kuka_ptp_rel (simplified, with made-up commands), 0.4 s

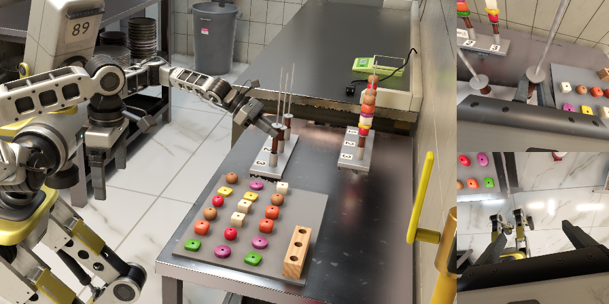R joints 7 129 27 114 -39 100 -144, 279 -292 276, 0 0 -100, 0 -100 0, 110. L joints 82 74 -80 110 -125 38 39, 576 308 131, 86 -20 -47, -23 -97 0, 17. Torso joints 234. Base. Camera 603 -1158 812, -10 88 -46, 99 14 5

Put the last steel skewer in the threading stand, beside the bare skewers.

R: PTP_REL {A1 -0.04, A2 -0.15, A3 -0.13, A4 0.35, A5 -0.18, A6 -0.27, A7 0.13}
L: PTP_REL {A1 -1.85, A2 -0.07, A3 -3.53, A4 -0.38, A5 -6.06, A6 -3.99, A7 4.65}
L: GRIP(9.7)
SET_torso({t1 2.0})
